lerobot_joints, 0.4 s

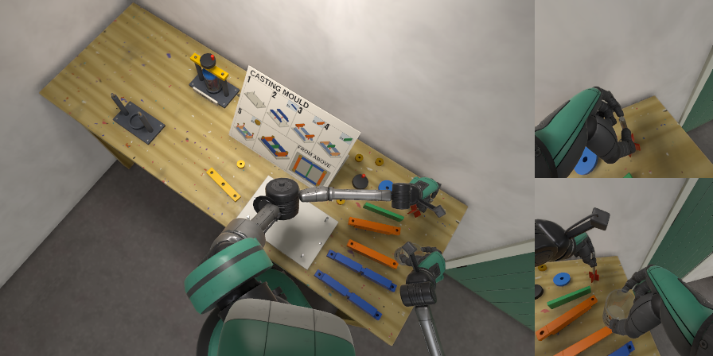R joints 62 35 -65 118 -147 85 -85, 488 -14 217, 11 37 -92, 96 -28 0, 34, tips 14 12 124, 15 77 125, 6 45 63, -10 43 56, -22 42 51. L joints 55 23 -53 74 -152 54 -110, 670 74 132, 19 -41 -89, -95 -31 -6, 11, tips 18 -28 107, 18 -66 108, 6 -44 75, -10 -40 66, -21 -39 60. Torso joints 328. Base. Camera 60 102 1282, 18 27 -95, 83 -55 0
{"right_j1.pos": 62.0, "right_j2.pos": 35.5, "right_j3.pos": -65.2, "right_j4.pos": 117.6, "right_j5.pos": -147.1, "right_j6.pos": 84.5, "right_j7.pos": -85.5, "right_grip.pos": 35, "right_thumb_x.pos": 14.3, "right_thumb_y.pos": 11.7, "right_thumb_z.pos": 124.4, "right_index_x.pos": 15.3, "right_index_y.pos": 76.7, "right_index_z.pos": 125.4, "right_middle_x.pos": 6.4, "right_middle_y.pos": 44.7, "right_middle_z.pos": 63.2, "right_ring_x.pos": -10.3, "right_ring_y.pos": 42.8, "right_ring_z.pos": 55.6, "right_little_x.pos": -21.9, "right_little_y.pos": 42.1, "right_little_z.pos": 50.7, "left_j1.pos": 54.9, "left_j2.pos": 23.2, "left_j3.pos": -53.1, "left_j4.pos": 74.1, "left_j5.pos": -151.7, "left_j6.pos": 54.4, "left_j7.pos": -110.4, "left_grip.pos": 12, "left_thumb_x.pos": 17.5, "left_thumb_y.pos": -28.4, "left_thumb_z.pos": 106.6, "left_index_x.pos": 17.5, "left_index_y.pos": -65.6, "left_index_z.pos": 107.6, "left_middle_x.pos": 6.2, "left_middle_y.pos": -43.5, "left_middle_z.pos": 74.5, "left_ring_x.pos": -9.9, "left_ring_y.pos": -40.0, "left_ring_z.pos": 66.4, "left_little_x.pos": -20.9, "left_little_y.pos": -39.0, "left_little_z.pos": 59.6, "t1.pos": 328.2, "forward.pos": 0.0, "left.pos": 0.0, "turn_left.pos": 0.0}

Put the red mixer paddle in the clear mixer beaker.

{"right_j1.pos": 62.0, "right_j2.pos": 35.5, "right_j3.pos": -65.2, "right_j4.pos": 117.7, "right_j5.pos": -147.1, "right_j6.pos": 84.5, "right_j7.pos": -85.5, "right_grip.pos": 20, "right_thumb_x.pos": 15.1, "right_thumb_y.pos": 25.8, "right_thumb_z.pos": 123.3, "right_index_x.pos": 16.1, "right_index_y.pos": 62.6, "right_index_z.pos": 123.2, "right_middle_x.pos": 6.4, "right_middle_y.pos": 44.8, "right_middle_z.pos": 63.2, "right_ring_x.pos": -10.4, "right_ring_y.pos": 43.0, "right_ring_z.pos": 55.2, "right_little_x.pos": -21.5, "right_little_y.pos": 42.1, "right_little_z.pos": 50.7, "left_j1.pos": 54.9, "left_j2.pos": 23.2, "left_j3.pos": -53.1, "left_j4.pos": 74.1, "left_j5.pos": -151.8, "left_j6.pos": 54.4, "left_j7.pos": -110.3, "left_grip.pos": 2, "left_thumb_x.pos": 17.5, "left_thumb_y.pos": -33.4, "left_thumb_z.pos": 106.6, "left_index_x.pos": 18.8, "left_index_y.pos": -57.1, "left_index_z.pos": 107.8, "left_middle_x.pos": 6.2, "left_middle_y.pos": -43.6, "left_middle_z.pos": 74.7, "left_ring_x.pos": -10.8, "left_ring_y.pos": -40.1, "left_ring_z.pos": 66.0, "left_little_x.pos": -20.6, "left_little_y.pos": -39.1, "left_little_z.pos": 59.6, "t1.pos": 328.2, "forward.pos": 0.0, "left.pos": 0.0, "turn_left.pos": 0.0}
